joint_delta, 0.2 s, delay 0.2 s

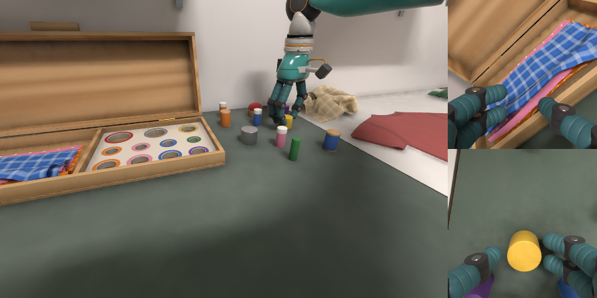R joints 74 70 -53 82 82 -85 -77, 553 -380 31, 0 -1 -100, -23 97 -1, 39, tips 0 -28 146, 12 28 147, -12 27 147. L joints 15 3 8 139 11 -70 39, 485 243 84, 88 -10 -47, -41 -66 -63, 29, tips 0 24 145, 12 -23 147, -12 -23 147. Torso joints 414. Base. Head -24 30. Camera 183 -37 209, 79 -35 -50, -41 -91 0

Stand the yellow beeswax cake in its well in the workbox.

R500500500501500500500485t500508500i500492500m500492500 L500500500500500500500501t500500500i500499500m500500500 B500500500
